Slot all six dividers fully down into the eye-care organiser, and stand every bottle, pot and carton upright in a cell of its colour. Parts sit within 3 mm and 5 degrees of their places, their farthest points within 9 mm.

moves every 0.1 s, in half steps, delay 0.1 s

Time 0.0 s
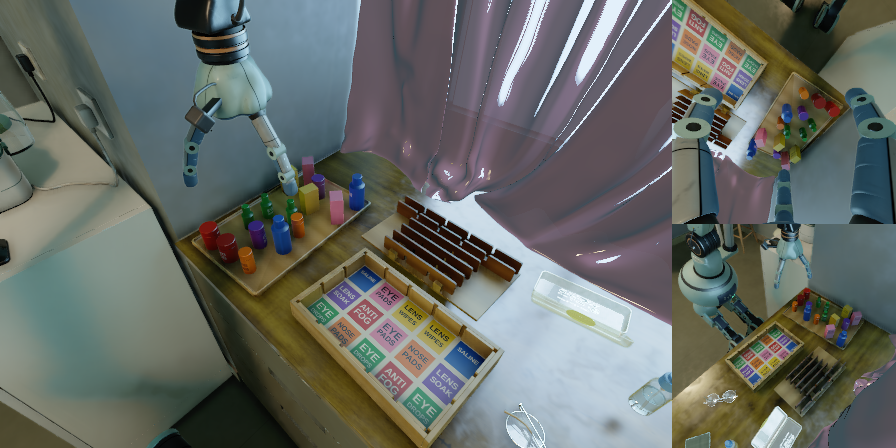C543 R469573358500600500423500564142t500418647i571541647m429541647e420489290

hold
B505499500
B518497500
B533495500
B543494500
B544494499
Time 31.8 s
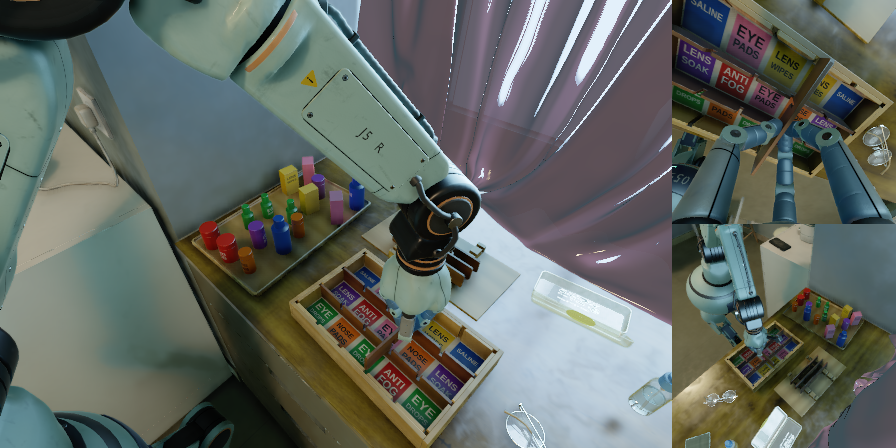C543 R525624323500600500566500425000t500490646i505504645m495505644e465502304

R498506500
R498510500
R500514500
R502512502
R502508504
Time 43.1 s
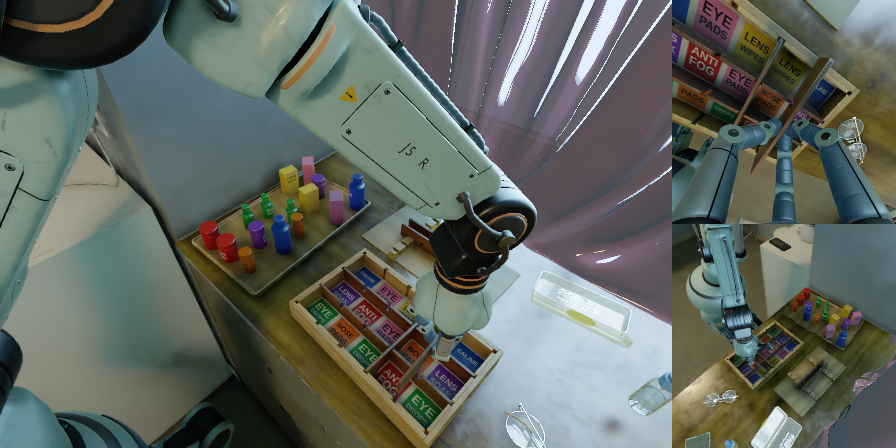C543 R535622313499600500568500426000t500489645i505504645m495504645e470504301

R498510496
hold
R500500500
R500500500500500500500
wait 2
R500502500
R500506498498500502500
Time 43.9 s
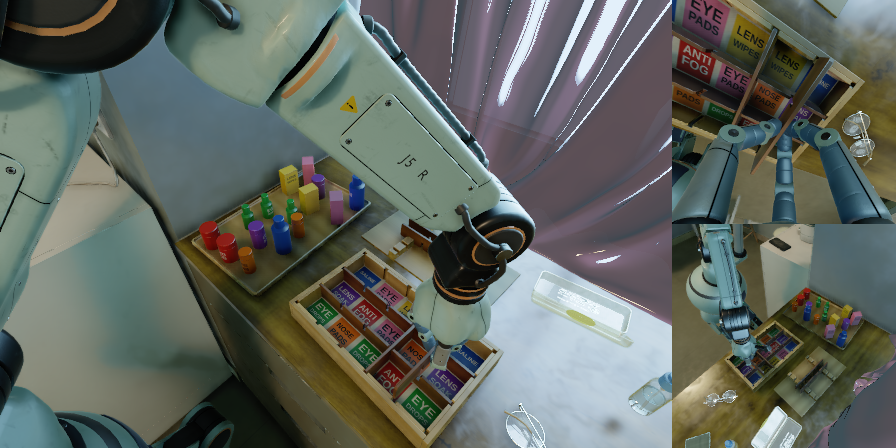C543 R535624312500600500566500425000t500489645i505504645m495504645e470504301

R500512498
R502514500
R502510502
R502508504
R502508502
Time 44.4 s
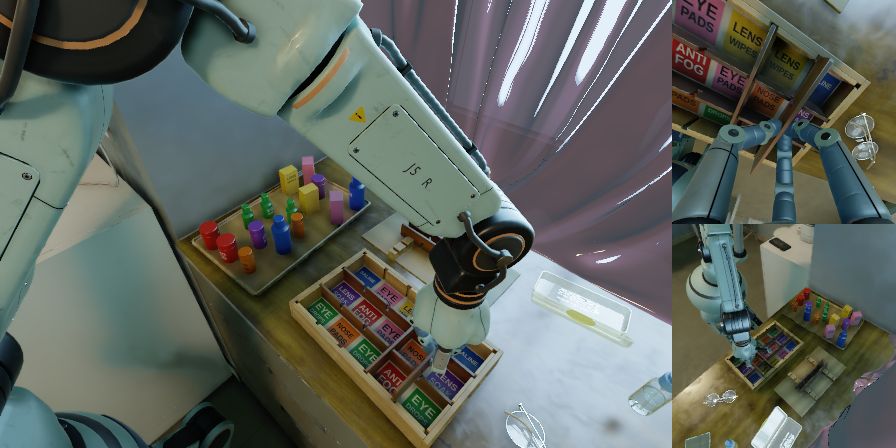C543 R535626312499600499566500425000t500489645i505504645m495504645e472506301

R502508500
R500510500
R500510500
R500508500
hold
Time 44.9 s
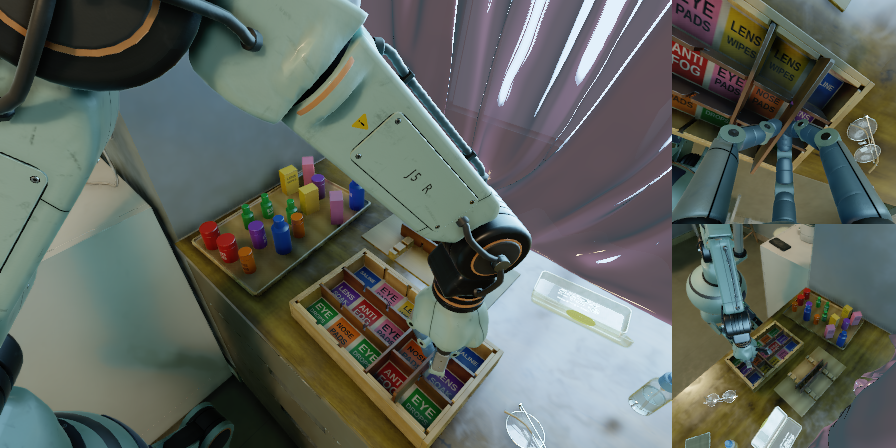C543 R535628312499600499566500425000t500489645i504504645m495504645e473507301

hold
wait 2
Rt500515492i482489486m519489486
Rt500500501i499500500m501500500
Rt500498500i502501500m498501500
Rt500497500i503501500m497501500
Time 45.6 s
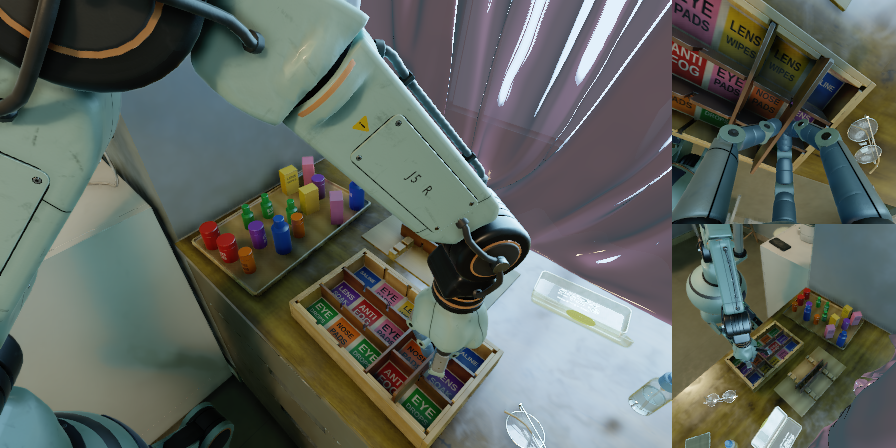C543 R535628312499600499566500425001t500488646i505504646m494504646e473507301

Rt500498499
hold
hold
Rt500501500
R500494500502500502500t500489500i513507500m488507500
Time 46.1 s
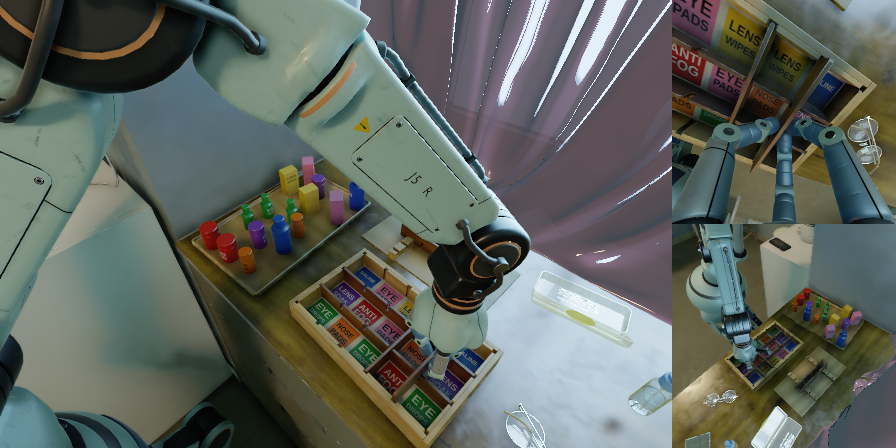C543 R535629312499600499566500425007t500485645i508506646m491506646e473507302

R500482500504500504500t500487501i516508501m485508501
R500476502506500504500
R498474504506500504500
R495480508506502506500i503502500m497502500
R491490513508502505500
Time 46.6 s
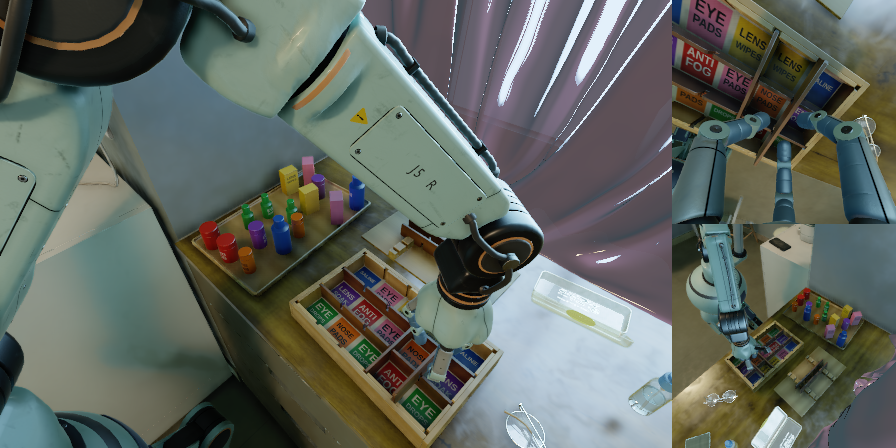C543 R535624313496600503566505425037t500473646i523513647m477513647e472505300

R491498515506500506500
R493502510
R496508504
R498516500
R500522500
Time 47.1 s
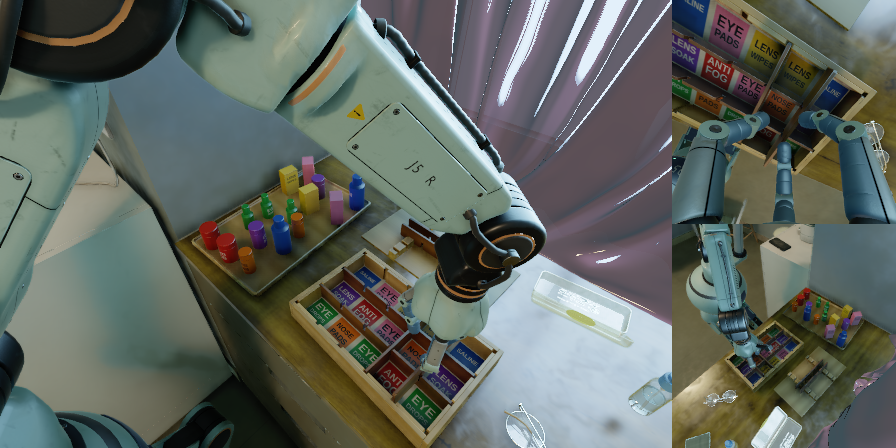C543 R532623316492599507566510425039t500473646i524514647m476514646e472505300

R500526500
R498530500
R498532500m499500501
R498526502m498500501
R498514502i501500501
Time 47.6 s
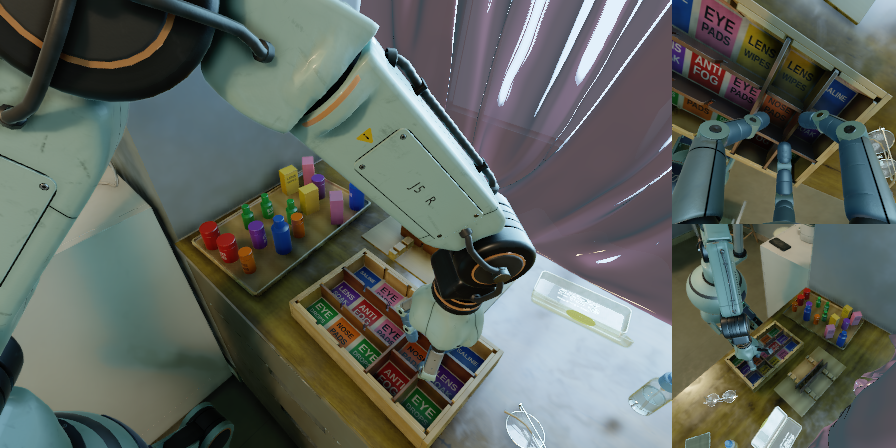C543 R533630316493600507566510425039t500473646i524514646m476514646e474508301

hold
hold
R498498502i502501502m499501502
R498484506500498502500t500506500i497499501m503499501
R503470516500488500500t500512500i490494500m510494500
R508466530500476498500t500503499i494497498m506497498
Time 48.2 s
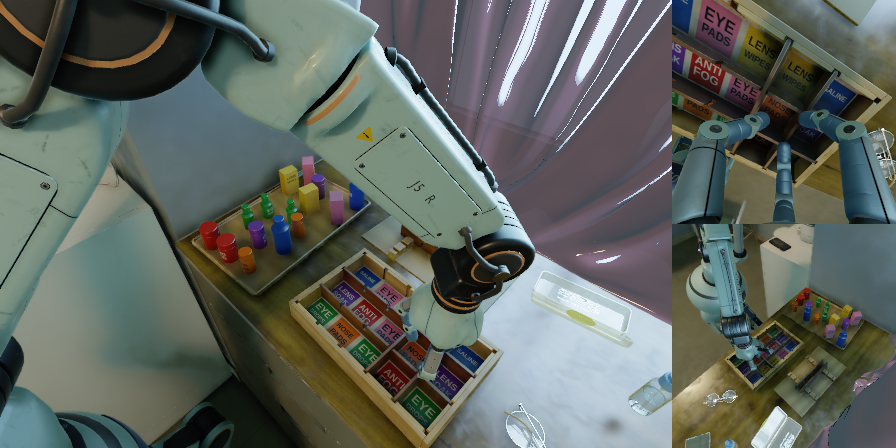C543 R533628316493600506566510425039t500474646i524514647m476514647e474507301

R515480549500462498500t500513494i482489491m519489491
R520494567500450498500t500502499i498498499m503498499
R523500575498444498500t500512495i487492493m514492493
R523500579498440498500t500497503i504502504m496502504
R521500579500438496500t500503499i495498498m505497498
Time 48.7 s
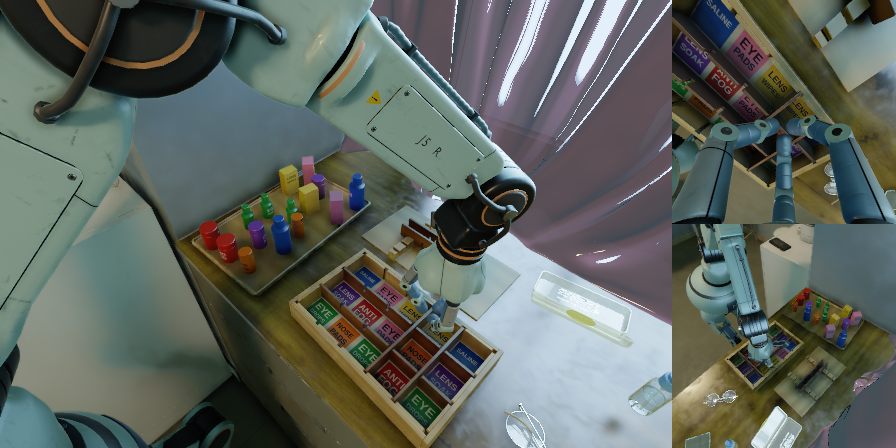C543 R537624330493600503589508456008t500487643i510505643m491505643e474510307

R521500581502438496500t500512494i484491490m516491489
R521500579502440496500t500500501i499500500m501499500
R523500581500440496500t500506498i491496496m509496496
R523500579502440496500t500493504i508506505m492506505
R523502579502440496500t500494503
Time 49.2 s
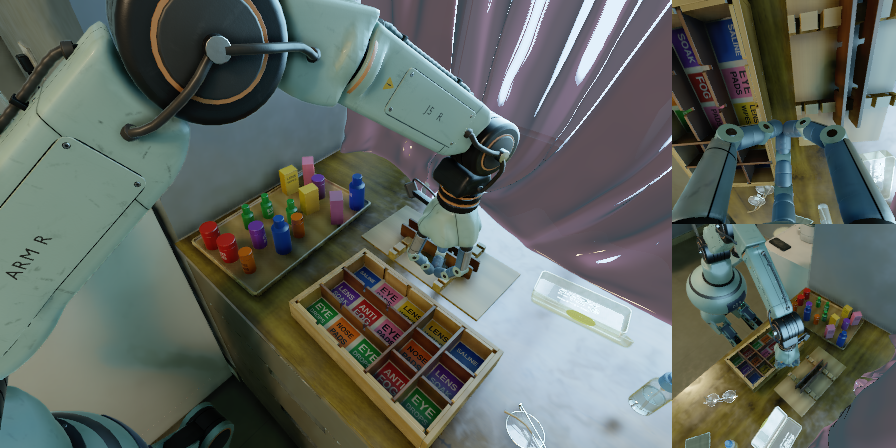C543 R543623352495600498599505512000t500490643i507503642m494503642e478520317

R521500575502440496500i507505504
R519502571504444496500
R516508555504458498500
R512514537502472498500
R505516520502484498500
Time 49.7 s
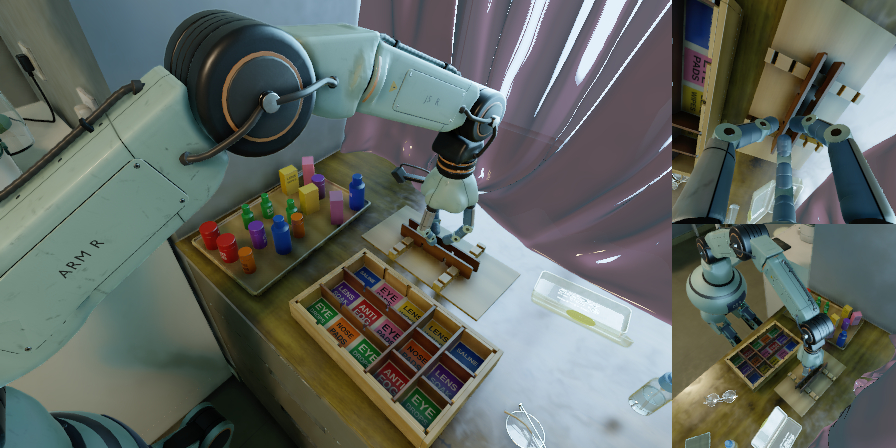C543 R548624371499600499580502560016t500484646i514508647m487508646e481533326

R503516508
hold
R500504500500500500500
hold
hold
hold
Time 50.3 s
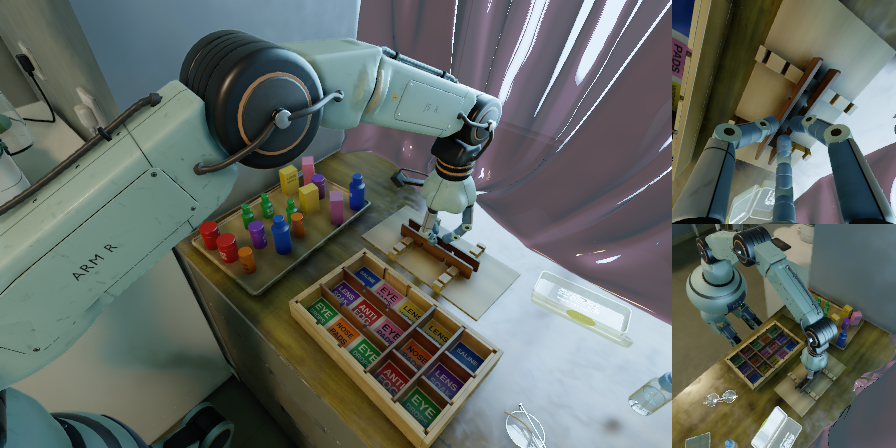C543 R549627374500600500575501566016t500484646i514508647m486508647e482536328

R500508500
R500516500
R500522500
R500524500
R500520500
R500514500
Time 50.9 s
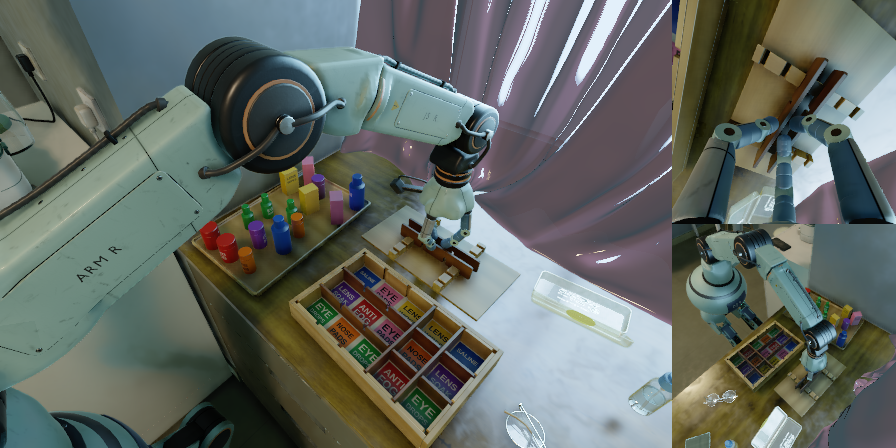C543 R549632374500600500575501566016t500484646i514508647m486508647e482538328

hold
hold
Rt500505500i495497500m504497500
hold
Rt500505500i495497500m504497500
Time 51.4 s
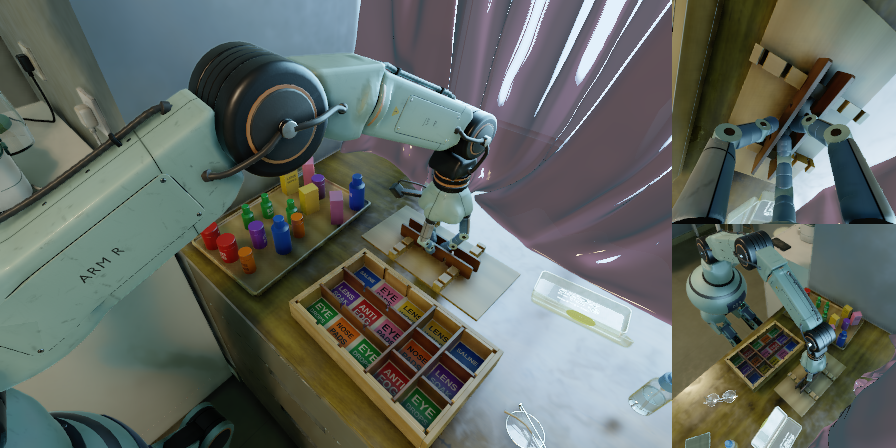C543 R549633374500600500575501566011t500487647i512507647m488507647e483538328

Rt500499500m505497500
Rt500499499i500499499m505497499
Rm506497499
Rt500507497i492495495m508495495
Rt500519490i478487485m520488484
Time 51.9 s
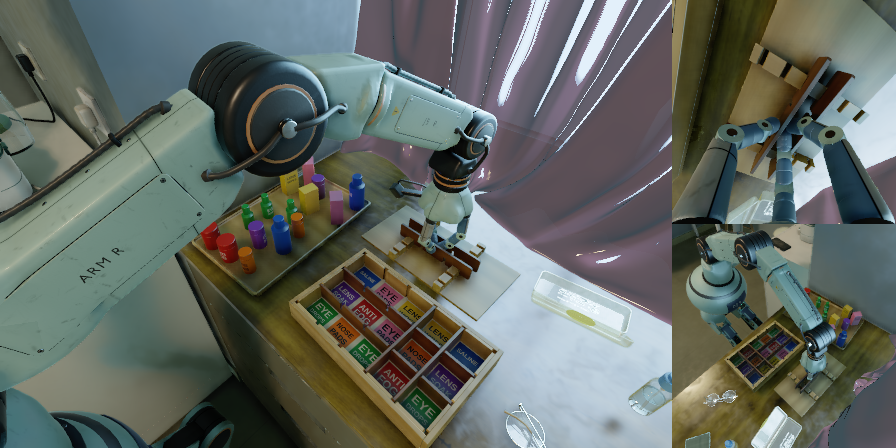C543 R549633374500600500575501566007t500486647i510505647m493505647e483538328

Rt500528482i468482472m530482471
Rt500530480i467481468m532480467
hold
hold
R500484500
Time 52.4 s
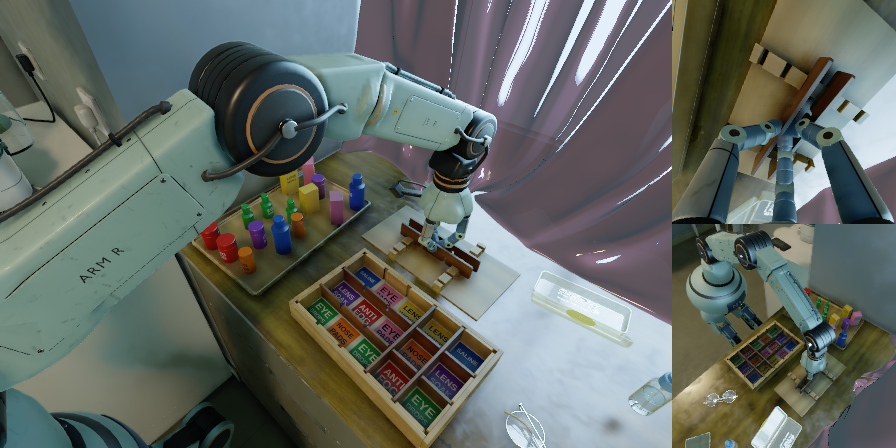C543 R549633374500600500575501566000t500490645i505504645m496504645e483538328

R500468500
R496448496500504500500
R491442491500512500500
R482458477500526500500
R472482464500540500500
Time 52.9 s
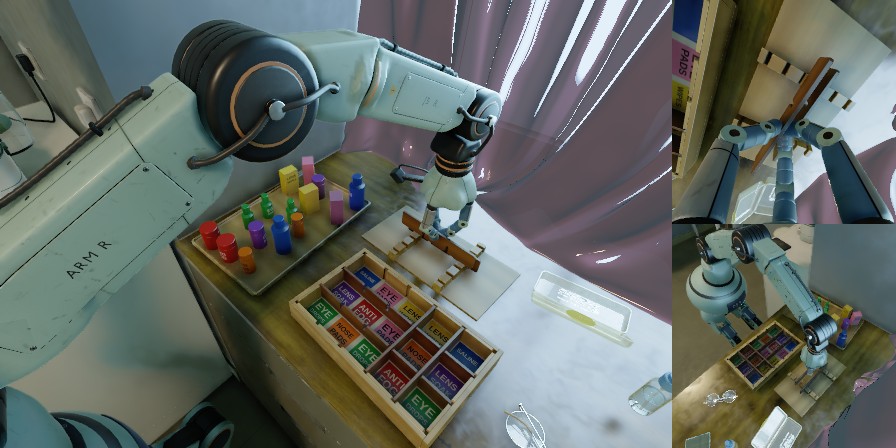C543 R548624373500600500578500563000t500490645i505504645m496504645e480532327

R461496452500550500500
R457500447498558502500
R454500445498562502500
R456498445500560500500
R454498445500562500500
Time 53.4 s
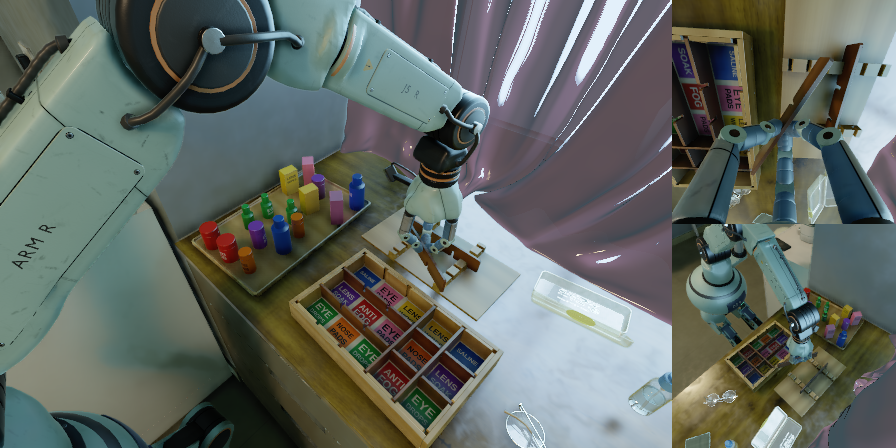C543 R538621360499600499598501519000t500490645i505504645m496504645e473517320

R454500445500562500500
R456500445498562500500
R454500445498562502500
R454500445500560502500
R456500445500560500500
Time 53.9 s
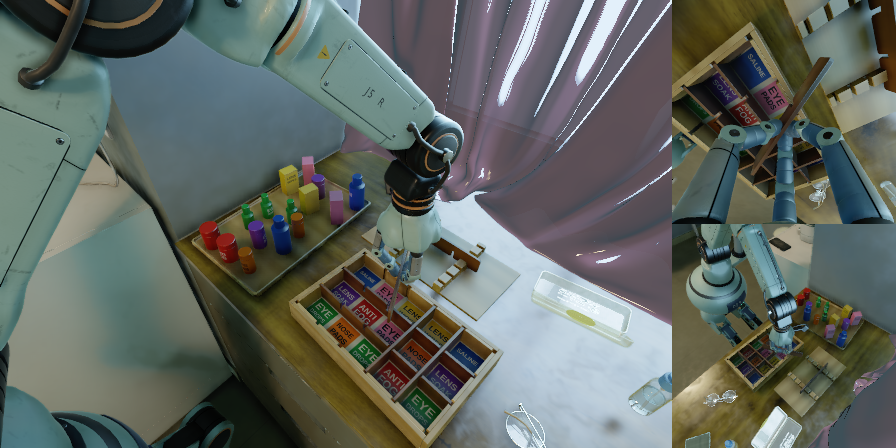C543 R525621345500600499592500462000t500490645i505504645m496504645e465506313

R463500454498552500500
R470504464498542500500
R481510477500526500500
R489512489500512502500
R498508496
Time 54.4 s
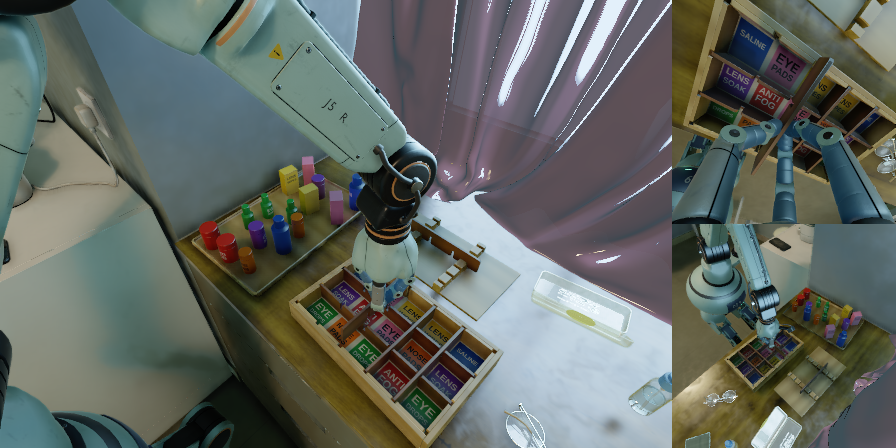C543 R516622334500600500567500426000t500490645i505504645m496504645e460500308

hold
R500500500500500500500
hold
hold
R500504500
R502506502
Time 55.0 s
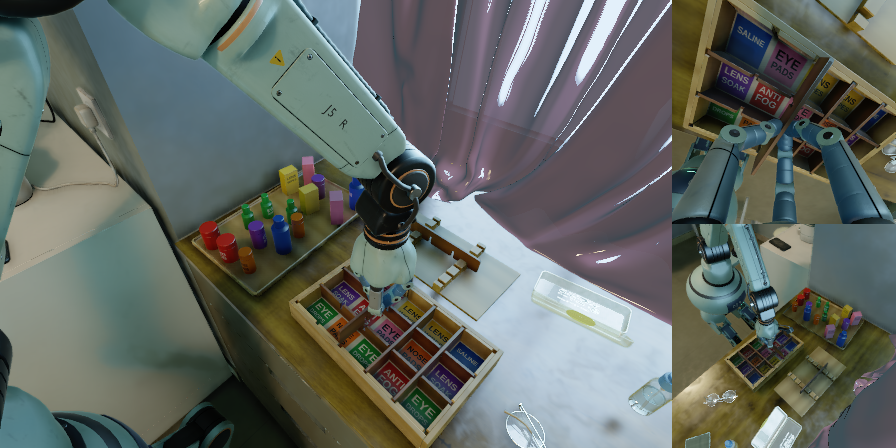C543 R516624333499600500566500425000t500490645i505504645m496504645e460500308

R502510502
R500514500
R496512498
R496508496
R498508498
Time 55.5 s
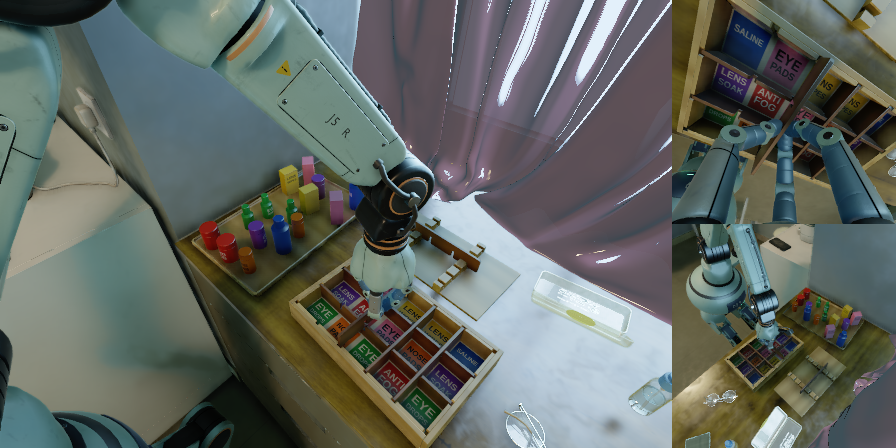C543 R516626333499600499566500425000t500490645i505504645m496504645e461501309

R500510500
R500510500
R500510500
hold
hold
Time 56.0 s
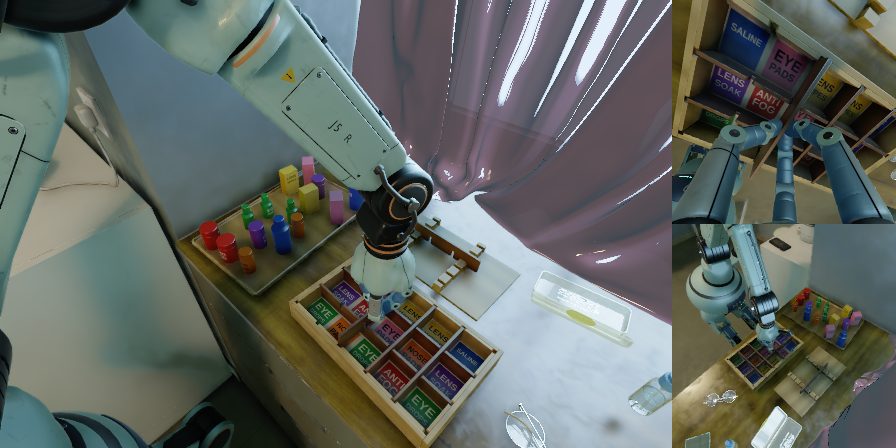C543 R516628333499600499566500425000t500490645i505504645m496504645e462502309

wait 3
Rt500515492i482489487m518489487
Rt500501500i499500500m501500500
Rt500498500i502501500m498501500
Rt500497499i503501499m497501499
hold
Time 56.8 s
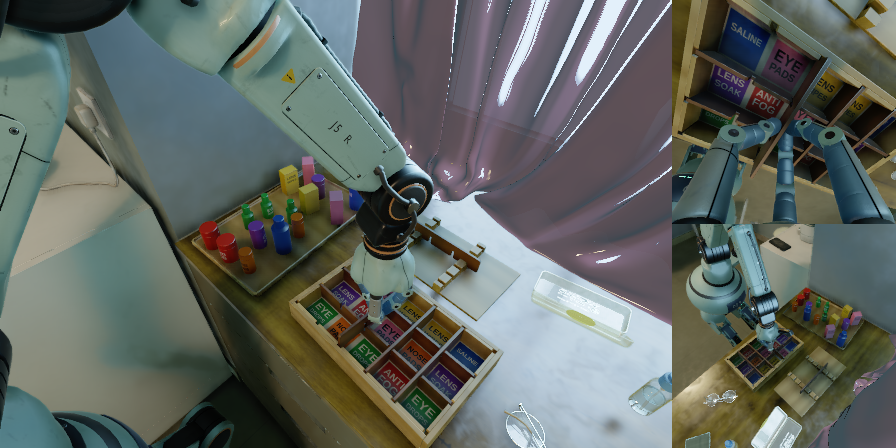C543 R516628333499600499566500425005t500488646i507506646m494506646e463502309

Ri501500500
Rt500499500m499500500
hold
R500494500t500487501i513507501m486507501
R500482500504502502500i514507501m484508501
R498472500506502506500t500490501i512506501
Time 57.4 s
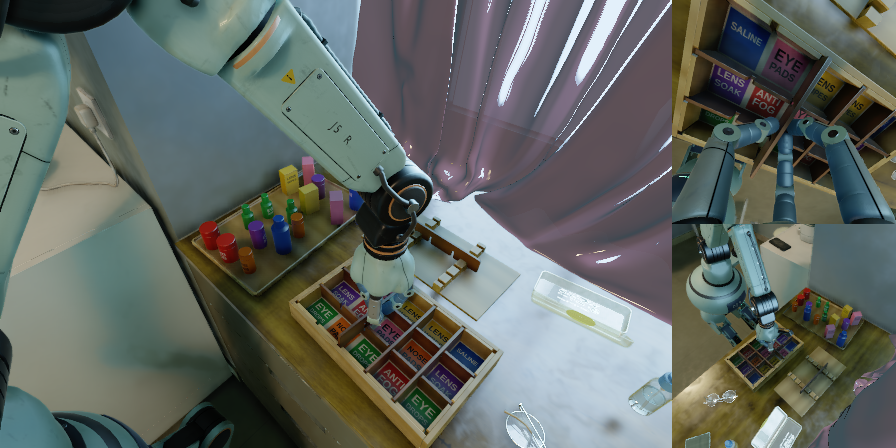C543 R516628333499600499566500425013t500483646i511508645m490508645e462502309

R492470499506500506500i507503501m493503501
R484478499506500506500
R476488502506500506500t500499500
R478496501504500506500
R484502501
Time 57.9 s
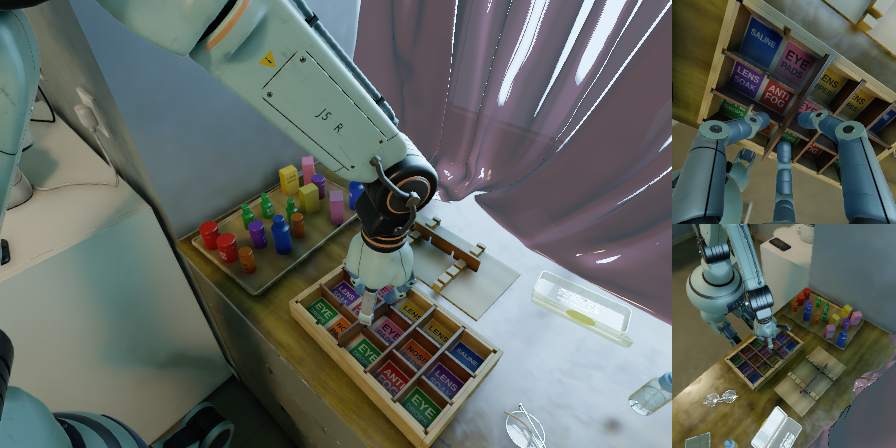C543 R512622333495600506565508425039t500473647i524514647m476514646e459498306

R490506501
R496512500
R500518500
R500522500
R500522500
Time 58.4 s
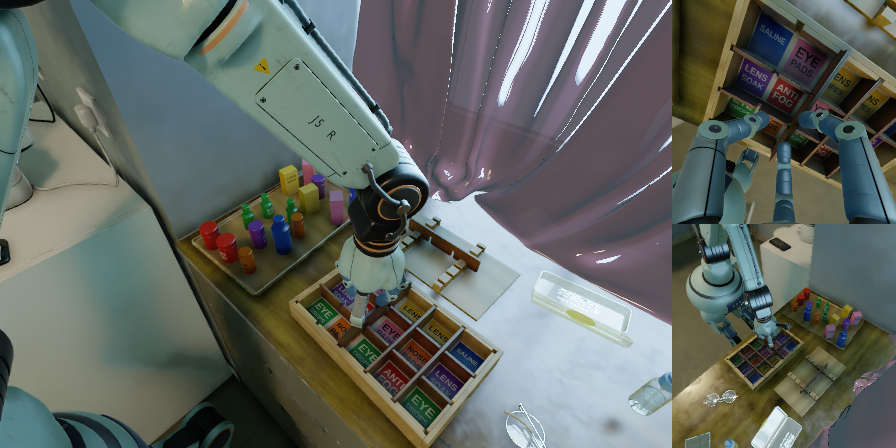C543 R510624333493600506565509425039t500472646i524514647m476514646e459499306

R500522498
R500524498
R500526500m499500500
R498520500i502501500
R498514500i502502501m499501501
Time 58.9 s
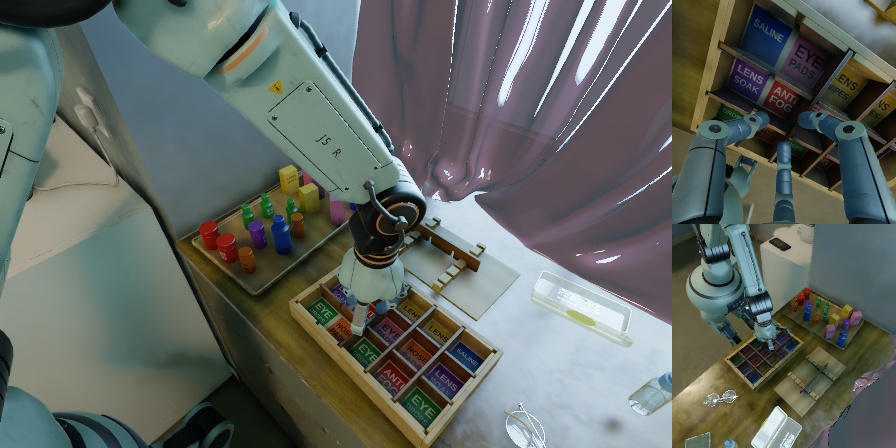C543 R510630333493600506565509425038t500472646i523513646m476513646e462501308

R498512500
Ri502503502m498502502
hold
R498504500502498502500i502503503
R500490502i503503503m498503502
R506476508500494500500t500512500i492496501m508496501
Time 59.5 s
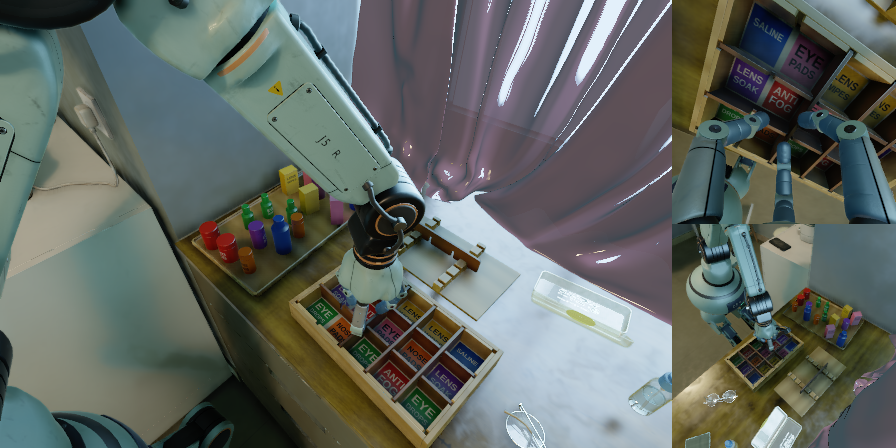C543 R510630333493600506566509425039t500472646i523514646m477514646e462501308

R517466515500484500500i489493499m510494500
R530472530500470500500t500503499i493495497m506496498
R543488545498456498500t500512494i481488490m518489490
R554498557498444496500t500506498i493496497m507495497
R558500560498442496500t500515494i484491491m517490491
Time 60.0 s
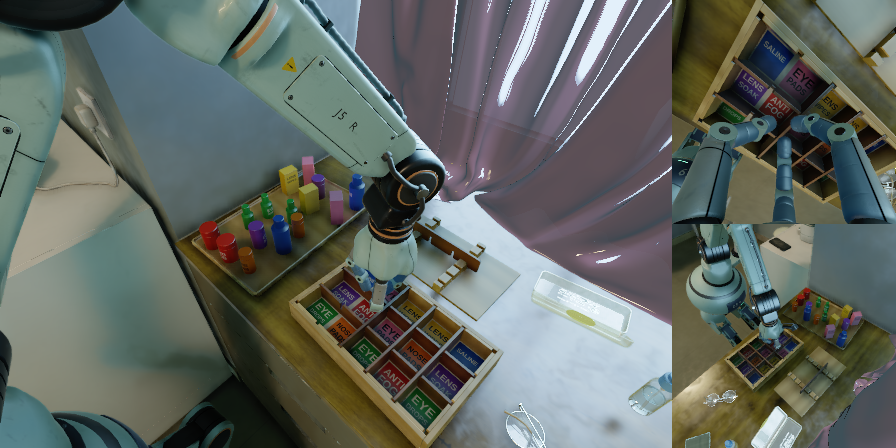C543 R516623340493600504581509442015t500483645i513507644m487508644e463503310

R560500562500440496500t500519489i479488483m522487483
R560502560500438496500t500497502i502501502m498501502
R558502560500438496500t500492505i508506506m492506506
R558500560500440496500
R560500560502440496500m494504503
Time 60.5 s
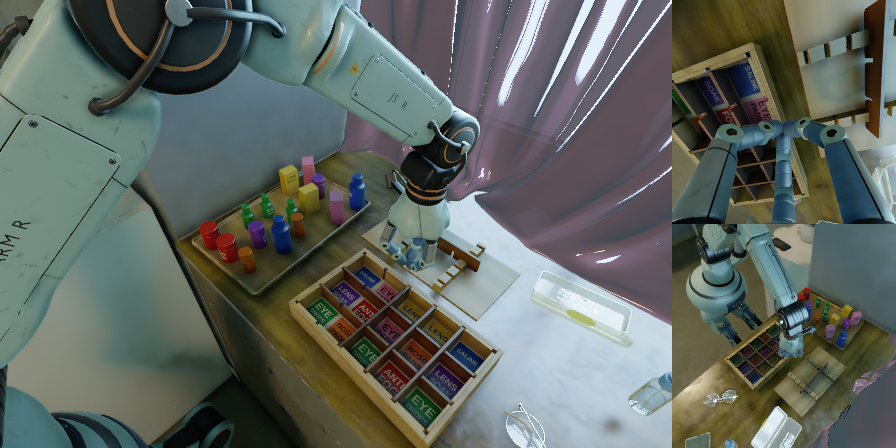C543 R532624356494600499600506495004t500488644i508504643m492504644e472516319

R560500560502440496500
R558500558502440496500
R556502557504442496500
R549504551504450496500
R536510536502464496500
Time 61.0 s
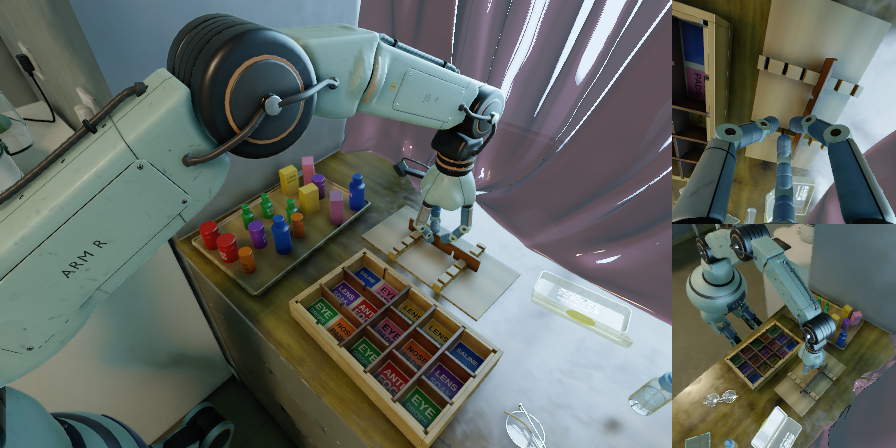C543 R550624374498600499584502554016t500484647i513508647m486508647e483538328

R521516523502478498500
R511518511502490498500
R504514504
hold
hold
